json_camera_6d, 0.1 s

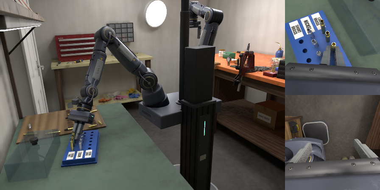R 383 -438 1719, 4 95 31, 87 -18 45, 110. L -307 192 1031, -21 93 -30, -92 -9 37, 10. Base. Camera 547, -4 -95 -31
{"right": {"position": [0.383, -0.438, 1.719], "rotation": [-0.483, -0.257, 0.837, 0.875, -0.183, 0.448], "gripper": 0.110}, "left": {"position": [-0.307, 0.192, 1.031], "rotation": [-0.321, -0.359, -0.876, -0.923, -0.088, 0.374], "gripper": 0.010}, "base": [0.000, 0.000, 0.000]}

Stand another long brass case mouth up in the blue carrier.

{"right": {"position": [0.383, -0.438, 1.719], "rotation": [-0.483, -0.257, 0.837, 0.875, -0.182, 0.449], "gripper": 0.110}, "left": {"position": [-0.308, 0.196, 1.032], "rotation": [-0.321, -0.359, -0.876, -0.923, -0.087, 0.374], "gripper": 0.025}, "base": [0.000, 0.000, 0.000]}
